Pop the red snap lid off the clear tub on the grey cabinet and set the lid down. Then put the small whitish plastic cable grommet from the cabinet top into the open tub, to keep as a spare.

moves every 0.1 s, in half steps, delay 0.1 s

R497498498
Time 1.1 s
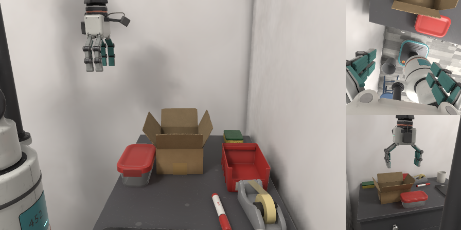C517 R444531476500600500492500400120e350444404

R497504498
R499518497e500518500
R499530497e498538499
R498534499e497544498
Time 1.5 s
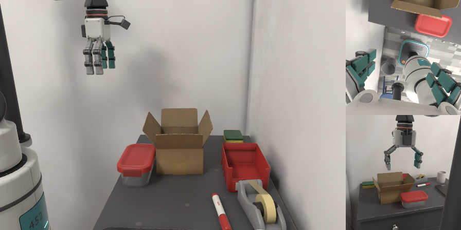C517 R444535476500600500492500400120e350445404

R497526498e498532499
Re498516499
R497500496
hold
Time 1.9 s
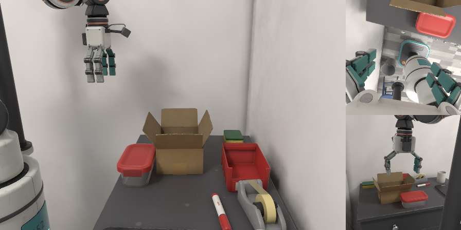C517 R444539476500600500492500400120e350452404

hold
hold
R506506473499486493467
R516516447501472487500
R522524425501462482500
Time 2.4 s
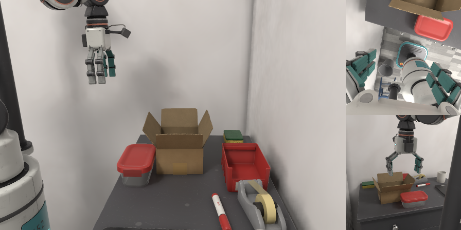C517 R445541472503600500499500400120e348452403

R527528412501454478500
R530530407504450477500
R530528407506450478500
R527528412506454478500
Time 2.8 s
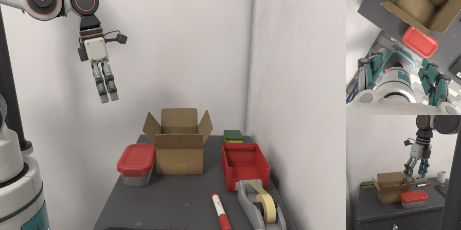C517 R452547453517598508534502406087e334457405

R526526418507456479500
R525524422508458482500
R524524424509460484500
R525524422511460485500
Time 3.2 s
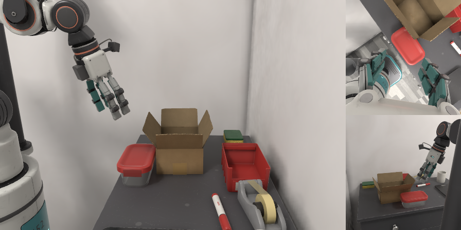C517 R458554436526594523564501423087e327459422

R526526421512458486500
R527528419514456487500
R525530422513456489500
R523534426515458490500
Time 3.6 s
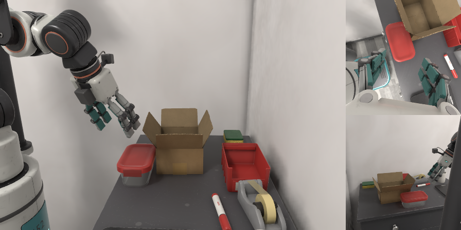C517 R464560418525587542586500448087e349451433

R520540436516460493500
R520548449515460494500
R517554461514462496500
R511566485513470498500
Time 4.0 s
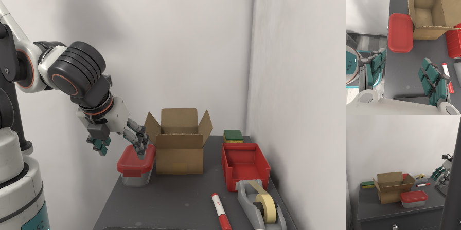C517 R470570406514580559597499477087e382447419

R505574512509478500500
R501560523504486500500
R499540518503492499500
R497518510
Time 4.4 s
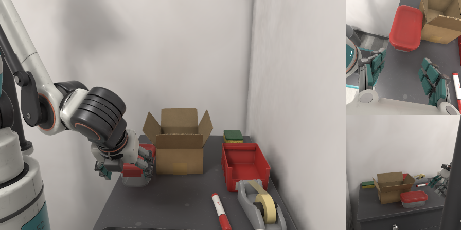C517 R471585407506575566600499492087e404453405

R498504503
hold
hold
hold
hold
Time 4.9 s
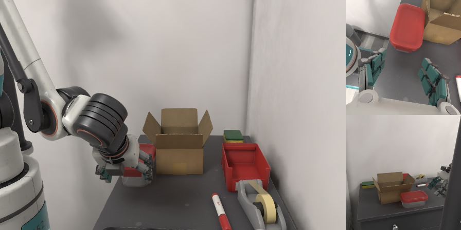C517 R471587408505575566600499493087e407454403

R498496499
R498494499
hold
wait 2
R496516516502500501500
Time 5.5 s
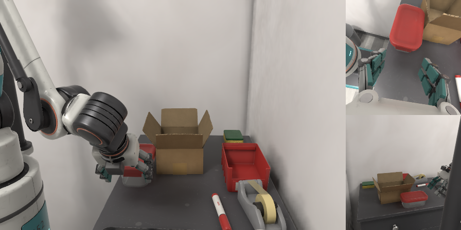C517 R471586408505575566600499493087e407454404

R494532531
R497540537500502500500
R498540540
R499536538
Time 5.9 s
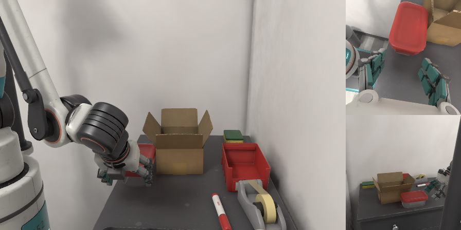C517 R470592414505575566600500492087e413456402

R501528535
R501520531
R500512525
R500506521
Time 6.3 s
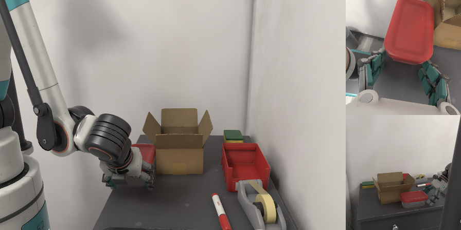C517 R471600422505575566600500492087e420460402

R499502518
R499498511
hold
hold
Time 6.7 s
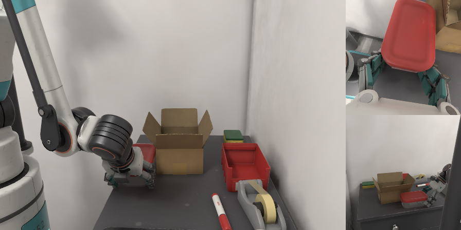C517 R471601426505575566600500492087e422460403

hold
R500498500500500500484
hold
hold
hold
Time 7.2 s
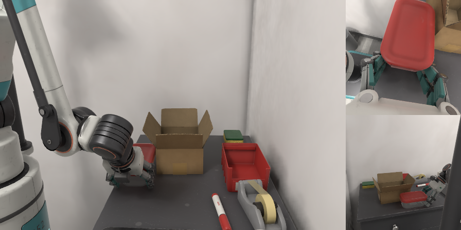C517 R471601426505575566600500492078e422460403

hold
hold
R498498499496500500492
R497496498491500500500
R497496496486500501500
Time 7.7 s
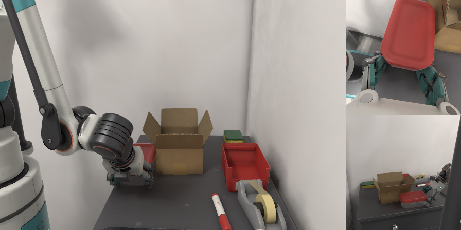C517 R471601425505576565600500492077e422460403

R497494496481500501500
R497494496480500503500
R499494497481500501500
R499496497484500500500
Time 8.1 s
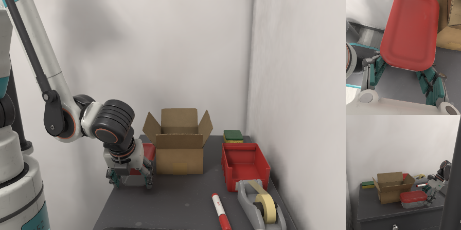C517 R471600425504584554600500492077e415456408

R499496497488500500500
R498498499493500501500
R498498499
hold
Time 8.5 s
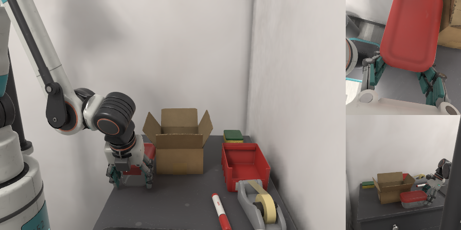C517 R471599424504587549600500492077e412454411

hold
R497498501499500502538
hold
R498498499498500499500
hold
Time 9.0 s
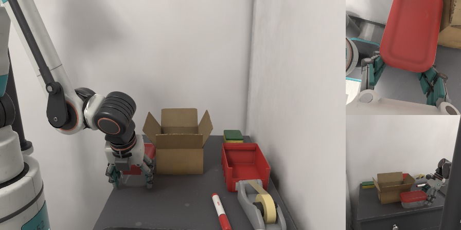C517 R471599424504587548600500492088e412454411

R497498501
hold
R499496502
R500482512
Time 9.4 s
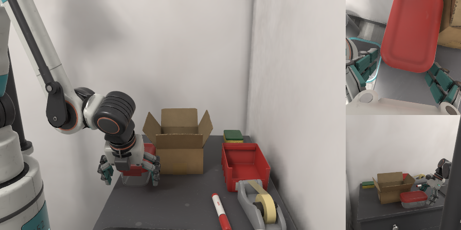C517 R471599424504588548600500492115e411454412

R500468525
R499460534
R501456535
R502464529
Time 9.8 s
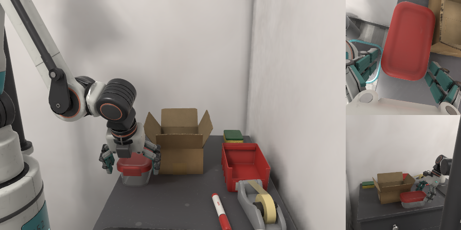C517 R471593430504588548600500492115e404451416

R501474519
R500486509
hold
hold
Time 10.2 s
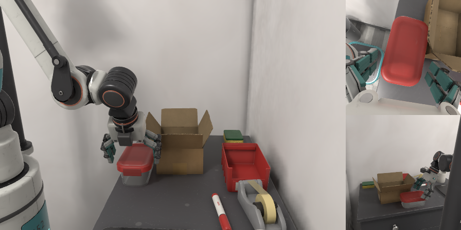C517 R471588434504588548600500493115e397449419

R498498499
R498496499500502500476
hold
R497498501500500500500
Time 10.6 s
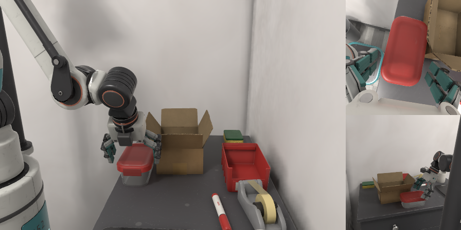C517 R472588434504588548600500492115e397449419

hold
hold
hold
R498496499
R498484499
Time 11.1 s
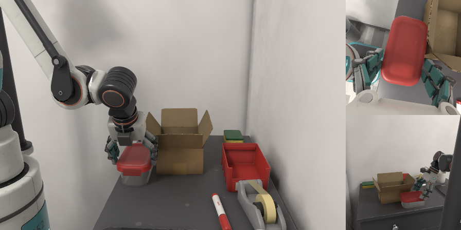C517 R471588434504588548600500492097e397449419

R498472495503500499500
R492472473
R488482447
R488492424
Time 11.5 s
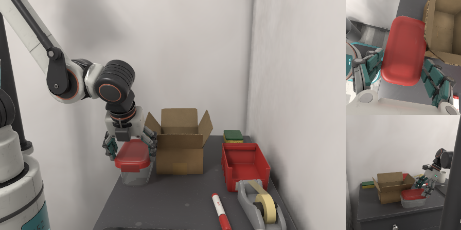C517 R471583430504587549600500492097e392448419

R488496411
R501498409
R519500417
R554500448
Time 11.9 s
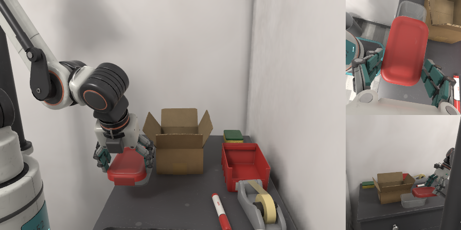C517 R470583411505587549600500492097e393449415

R588500483
R599504503
R592514508
R561536507
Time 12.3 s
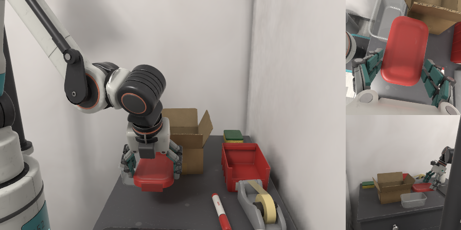C517 R487584407503587548600501492097e406453410

R530556503
R509558500
R500550500
R497536501
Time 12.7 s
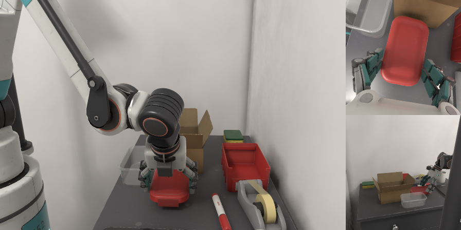C517 R496596408504587549600500492097e420459406

R498522499
R498510499
hold
hold
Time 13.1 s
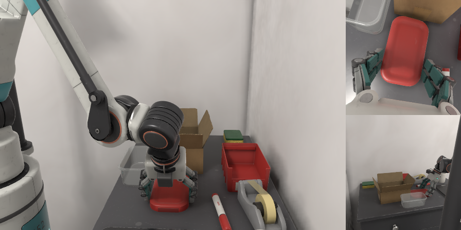C517 R496601408504587549600500492097e425462404

R499496502500500500513
hold
R498498499
R498498499
hold
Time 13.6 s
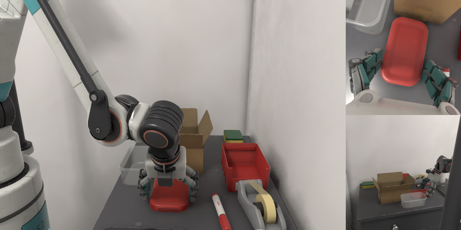C517 R496601408504587548600500492102e425462404

hold
R498494499
R500472500
R502446501
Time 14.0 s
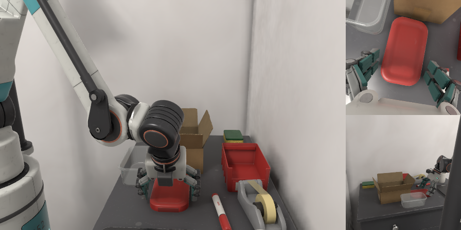C517 R496600408504587549600500492110e425462404

R512424507497500501500
R527412513494500499500
R547416519492502498500
R561426525489502499500
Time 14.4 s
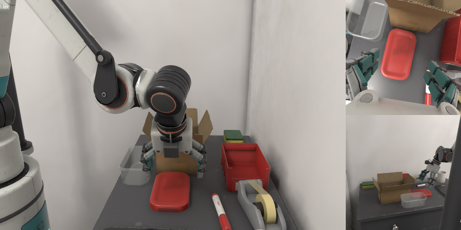C517 R501583410504589545600500492110e414456409

R570434530486502497500
R571440537486502497500
R570448546486502497500
R572458556485502494500
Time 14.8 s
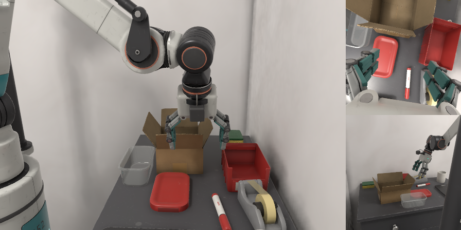C517 R516569418505593536600498491110e411454415

R567468568483502493500
R563476575483502493500
R559484579485502494500
R555492582486502492500
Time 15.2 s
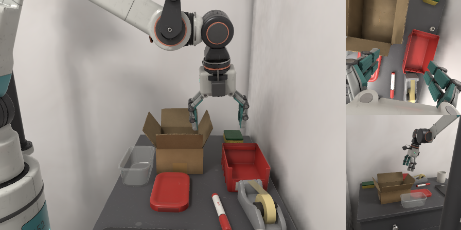C517 R531563433509597523599493490110e414455421

R553496585484502491500
R551496584486502492500
R545498578488500493500
R541498566488500493500
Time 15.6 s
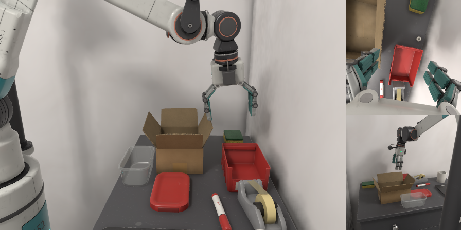C517 R543562452514598512599487490110e421458428

R530498549491500495500
R518496533495500497500
R507496516
R501498503
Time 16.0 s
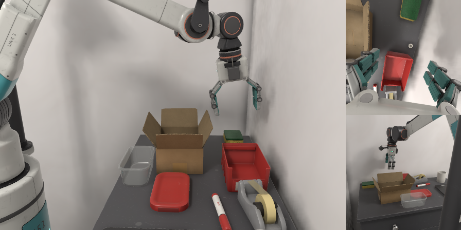C517 R549563463517598505598484491110e427461434

hold
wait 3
R497496496
hold
R497496496
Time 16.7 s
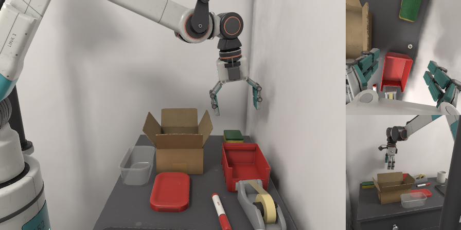C517 R549563463517598506598483491110e427462434

hold
hold
hold
R502514505500500500460
R507532513501500498460
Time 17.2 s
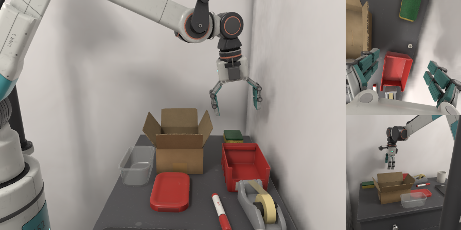C517 R549563462517598506598483491110e427461434

R511542518499500497460
R514546517498500499460
R514550515500500500460
R518554513501500498462
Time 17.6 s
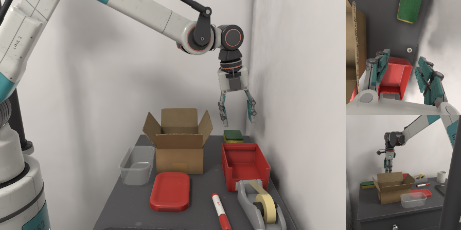C517 R552572466518598505598482491069e432465437

R525558509
R529562505
R532564504
R529560502
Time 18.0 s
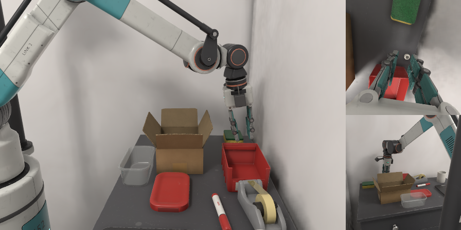C517 R557586469519598505598482491031e441472439

R521548500
R512532500
R504524500
R503518499
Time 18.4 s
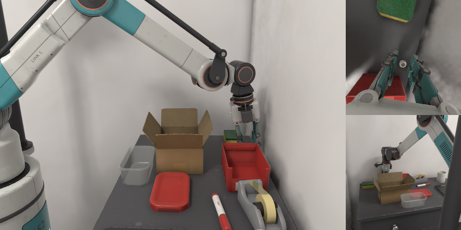C517 R563598470519598505598482491031e449480441

R501508498
hold
hold
R498496499
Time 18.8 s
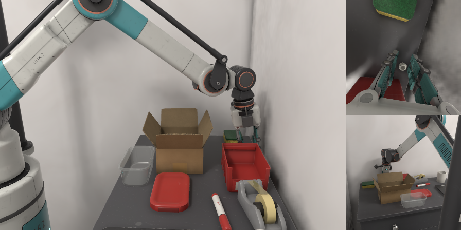C517 R563601470519598505598482491031e451482441

hold
hold
R500496500
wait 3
R497496498500500500482
hold
